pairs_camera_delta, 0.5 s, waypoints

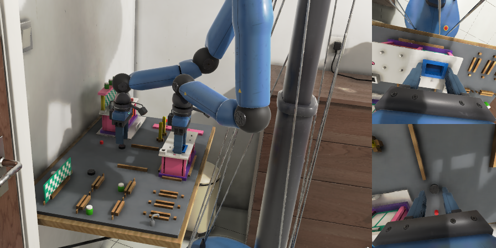R -249 55 1638, -7 91 40, -18 38 -91, 41. L -22 77 1475, -7 91 40, -18 38 -91, 57. Base. Camera 1536, 7 -91 -40

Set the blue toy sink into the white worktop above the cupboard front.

R: position x=-1 y=+13 z=+6 rotation rx=-0.1 ry=+0.0 rz=-0.1 | L: rotation rx=+0.1 ry=+0.2 rz=-0.5 grip=+15 | base forward=+0 left=+0 turn_left=+0.0
